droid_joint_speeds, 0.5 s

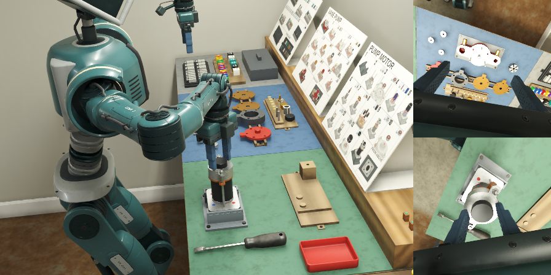R joints 106 69 -103 134 95 -88 114, 325 -250 164, 1 0 -100, 77 64 0, 48. L joints 0 116 18 120 -59 91 -146, 327 349 303, 0 0 -100, 0 100 0, 110. Torso joints 428. Base. Camera 153 -1460 845, 10 89 -45, 98 -15 -8

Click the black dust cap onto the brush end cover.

[0.09, 0.00, 0.09, -0.01, 0.15, -0.11, 0.00, 0.57, 0.00, 0.00, 0.00, 0.00, 0.00, 0.00, 0.00, 0.00, 0.000, 0.000, 0.000, 0.000]
